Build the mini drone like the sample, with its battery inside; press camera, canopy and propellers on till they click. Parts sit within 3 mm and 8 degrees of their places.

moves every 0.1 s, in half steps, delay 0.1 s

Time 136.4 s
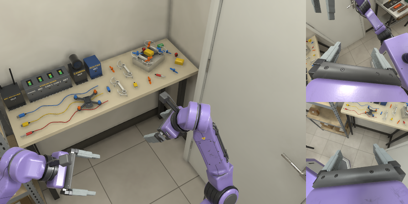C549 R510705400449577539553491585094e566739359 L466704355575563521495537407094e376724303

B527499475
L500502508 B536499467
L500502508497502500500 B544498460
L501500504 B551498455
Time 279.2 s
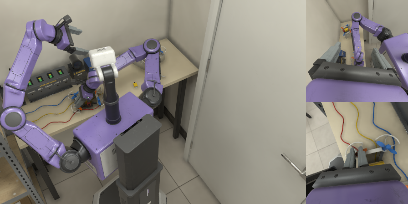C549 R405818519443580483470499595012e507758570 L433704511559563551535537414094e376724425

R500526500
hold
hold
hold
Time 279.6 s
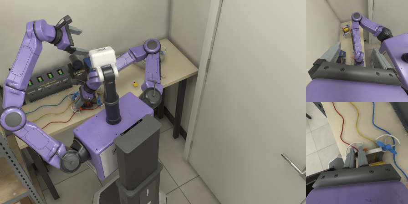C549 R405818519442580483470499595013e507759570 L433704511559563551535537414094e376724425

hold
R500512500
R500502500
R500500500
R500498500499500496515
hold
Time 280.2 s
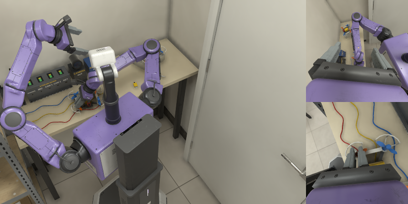C549 R404818519443581483470500595015e507758570 L433704512559563551535536414094e376724425

hold
hold
hold
hold
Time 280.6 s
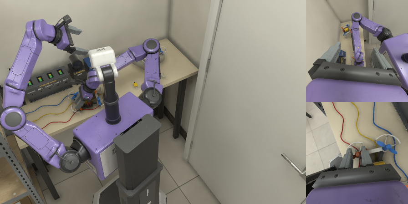C549 R404818519444581482470500595028e507758570 L433704512559563551535536414094e376724425

R500484500
R503468500500500500540
R513444505500500500540
R527428508500500500537
R554416518
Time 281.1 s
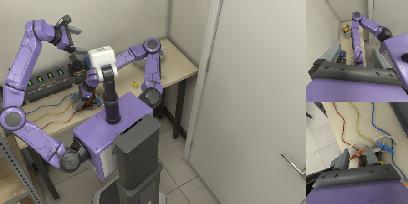C549 R405813519444581483470500596070e510756569 L433704512559563551535536414094e376724425

R578410523
R595414529
R598422529
R590438526
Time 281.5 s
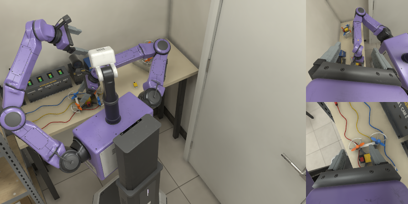C549 R417799523444581483471500596070e527758567 L433704512559563551535536414094e376724425

R576454523
R557470518
R539482513
R522490507
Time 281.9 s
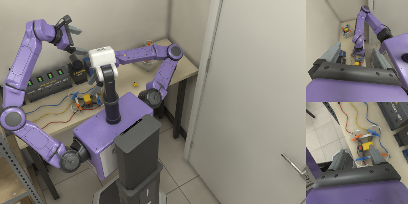C549 R429791526444581483470500596070e538764564 L433704512559563551535536414094e376724425

hold
hold
hold
hold
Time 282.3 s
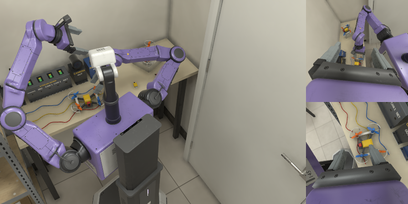C549 R431790527444581483470500595070e539764563 L433704512559563551535536414094e376724425

hold
hold
hold
hold
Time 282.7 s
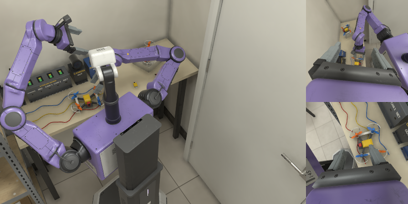C549 R431790527444581483470500595070e539764563 L433704512559563551535536414094e376724425

hold
hold
hold
hold
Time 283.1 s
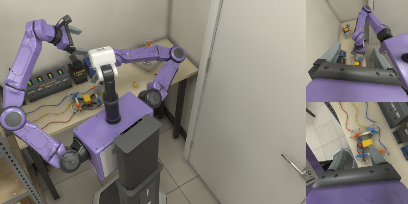C549 R431790527444581483470500596070e539764563 L433704512559563551535536414094e376724425

done
